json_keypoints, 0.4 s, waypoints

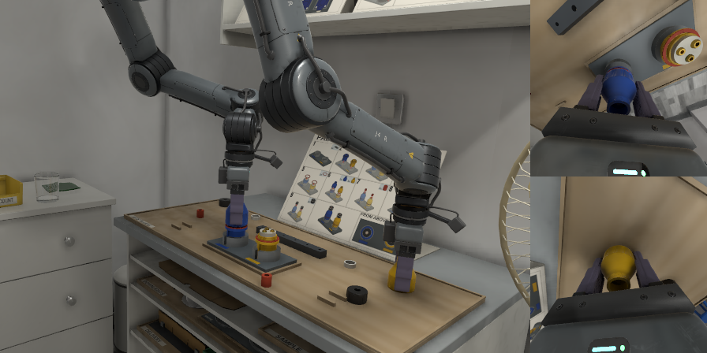R 409 -367 29, 0 0 -100, -84 -54 0, 53. L 269 -3 92, 0 0 -100, -66 -75 0, 53. Base. Camera -390 -792 398, 67 71 -20, 73 -68 6
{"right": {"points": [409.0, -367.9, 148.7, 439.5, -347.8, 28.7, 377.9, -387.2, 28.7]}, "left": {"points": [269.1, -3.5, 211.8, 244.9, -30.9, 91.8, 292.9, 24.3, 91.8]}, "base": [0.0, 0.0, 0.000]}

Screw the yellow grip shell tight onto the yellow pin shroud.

{"right": {"points": [408.9, -368.4, 148.9, 435.4, -350.9, 28.9, 382.1, -384.9, 28.8]}, "left": {"points": [269.3, -3.6, 209.9, 236.5, -30.2, 89.9, 301.8, 23.4, 89.9]}}
